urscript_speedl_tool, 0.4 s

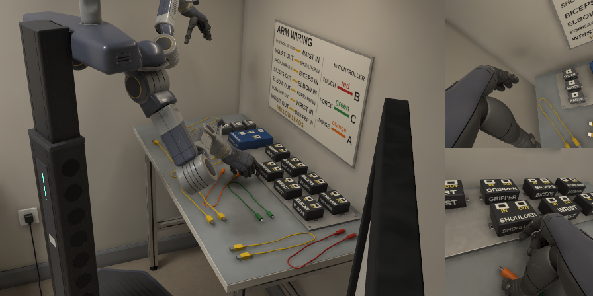R 116 816 1505, 22 89 39, 94 -10 -32, 47, tips 14 4 123, 15 89 124, 6 44 74, -10 40 66, -21 39 60. L -84 423 1895, 0 100 0, -74 0 -67, 96, tips 15 12 123, 21 -106 124, 4 -106 125, -13 -107 122, -28 -104 102. Base. Camera 1637, 1 43 90, 100 -3 0

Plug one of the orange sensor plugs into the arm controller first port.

speedl(in_tool([0.022, -0.017, -0.049, 0.00, 0.00, 0.00]), a=5) # right
rq_move(130) # right
set_thumb([0.003, -0.001, 0.000]) # right
set_index([0.000, 0.000, 0.000]) # right
set_middle([0.000, 0.000, 0.000]) # right
set_ring([0.000, 0.000, 0.000]) # right
set_little([0.000, 0.000, 0.000]) # right
speedl(in_tool([0.000, 0.000, 0.000, 0.00, 0.00, 0.00]), a=5) # left
rq_move(0) # left
set_thumb([0.000, 0.000, 0.000]) # left
set_index([0.000, 0.000, 0.000]) # left
set_middle([0.000, 0.000, 0.000]) # left
set_ring([0.000, 0.000, 0.000]) # left
set_little([0.000, 0.000, 0.000]) # left
set_base([0.000, 0.000, 0.000])
